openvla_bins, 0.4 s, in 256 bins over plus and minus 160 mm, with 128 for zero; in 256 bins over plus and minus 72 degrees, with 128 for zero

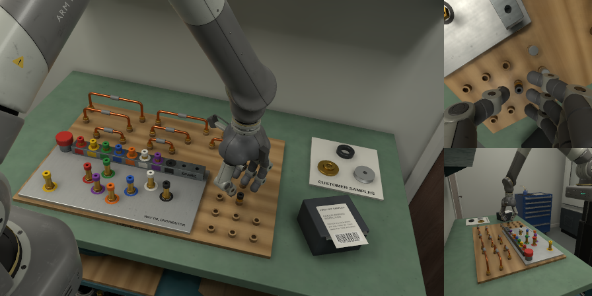R 40 83 946, -5 73 69, 71 -46 54, 25, tips 0 -25 176, 30 22 178, 0 23 178, -30 23 178. Base. Camera 758, 9 -75 -65

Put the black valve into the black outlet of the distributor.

132 134 130 129 128 128 42 128 128 128 128 128 128 128 128 128 128 128 128 128 128 128
